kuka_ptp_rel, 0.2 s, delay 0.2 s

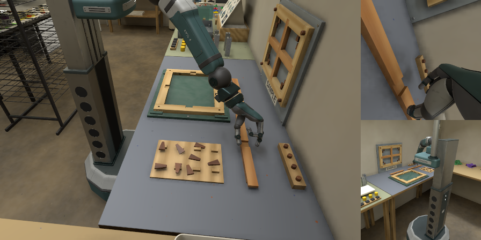R joints 37 93 43 -5 -49, 662 -469 852, 0 -57 -82, 100 0 0, 28, tips 15 17 125, 15 76 125, 7 44 74. Torso joints 836. Base. Camera 477 -1028 1366, -7 79 -62, 100 10 1

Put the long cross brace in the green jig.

PTP_REL {A1 -0.01, A2 3.18, A3 -4.22, A4 1.05, A5 0.01}
GRIP(27.4)
